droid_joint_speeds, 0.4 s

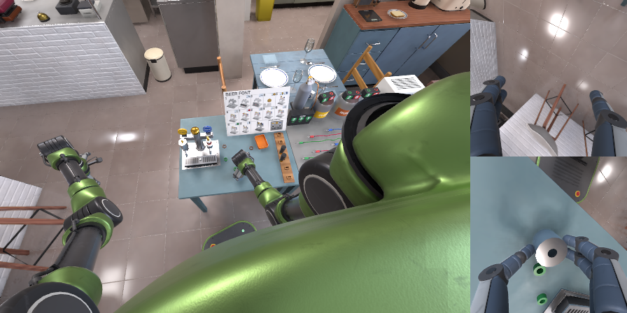R joints 0 -3 74 -25 -64 -101, 418 -228 814, -8 26 -96, -33 90 28, 43, tips 0 -30 146, 12 30 147, -12 29 147. L joints 18 36 57 -13 -103 -16, 688 442 1044, 45 16 -88, -89 4 -45, 126, tips 0 75 145, 12 -74 147, -12 -74 147. Torso joints 831. Base. Head -27 63. Camera 91 -27 1816, 40 -20 -89, -45 -89 0

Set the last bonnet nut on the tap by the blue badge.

[0.00, -0.02, 0.06, 0.01, -0.04, -0.02, 0.80, 0.000, 0.026, -0.010, 0.000, -0.024, -0.006, 0.000, -0.023, -0.006, 0.00, 0.00, 0.00, 0.00, 0.00, 0.00, 0.00, 0.000, 0.000, 0.000, 0.000, 0.000, 0.000, 0.000, 0.000, 0.000, 0.000, 0.000, 0.000, 0.000, 0.00, 0.00]
